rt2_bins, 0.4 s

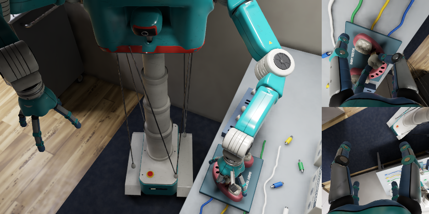R 556 -219 405, 0 0 -100, 0 100 0, 126, tips 0 -73 123, 72 0 123, 0 72 123, -72 0 123. L 533 285 92, 0 1 -100, 67 -75 -1, 22, tips 0 18 122, 76 0 122, 0 -17 122, -76 0 122. Base. Camera 982 115 988, -64 -6 -76, -5 100 -3

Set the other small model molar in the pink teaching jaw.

0 128 128 128 128 128 128 0 128 128 128 128 128 128 128 128 128 128 128 128 129 128 120 126 127 129 241 128 128 128 128 128 128 128 128 128 128 128 128 128 128 128
